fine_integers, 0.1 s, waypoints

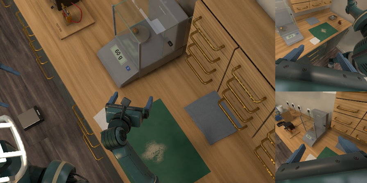R 384 -383 1309, 87 -7 -49, 2 -99 16, 110. L 342 48 1254, 5 -81 -59, -99 2 -12, 110. Camera -175 -531 2667, 39 9 -91, 23 -97 0
38422,-38295,130940,26008,1483,15034,11000,34178,4808,125440,16142,-17563,9447,11000

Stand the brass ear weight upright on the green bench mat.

38434,-38296,128149,26004,1483,15020,11000,34192,4816,122653,16147,-17570,9444,11000
